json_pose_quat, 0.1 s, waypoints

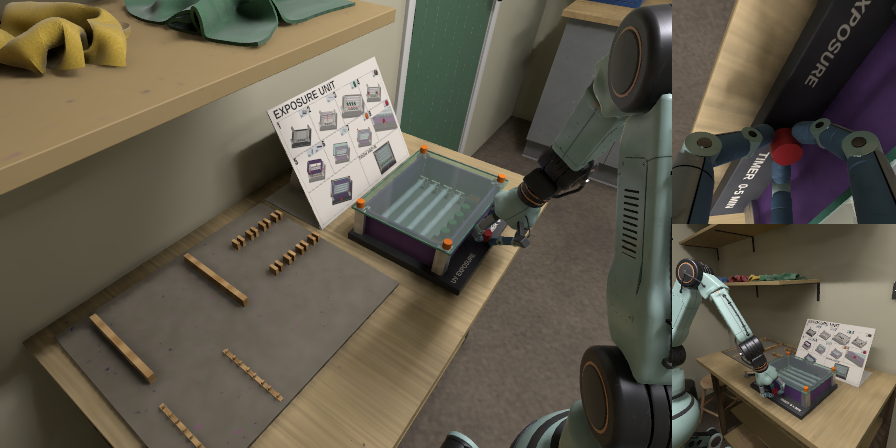R 262 -359 44, 37 -3 -93, 93 -1 37, 22, tips 0 -18 145, 17 7 144, -19 8 145. Base. Camera 116 413 690, 44 -61 -66, -80 -60 2
{"arm": {"position": [0.262, -0.359, 0.044], "rotation": [0.145, 0.701, 0.687, 0.124], "gripper": 0.022, "thumb": [0.000, -0.018, 0.145], "index": [0.017, 0.007, 0.144], "middle": [-0.019, 0.008, 0.145]}, "base": [0.000, 0.000, 0.000]}

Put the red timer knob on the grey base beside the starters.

{"arm": {"position": [0.262, -0.359, 0.039], "rotation": [0.145, 0.701, 0.688, 0.124], "gripper": 0.007, "thumb": [0.000, -0.016, 0.144], "index": [0.004, 0.004, 0.139], "middle": [-0.005, 0.004, 0.139]}, "base": [0.001, 0.000, 0.001]}
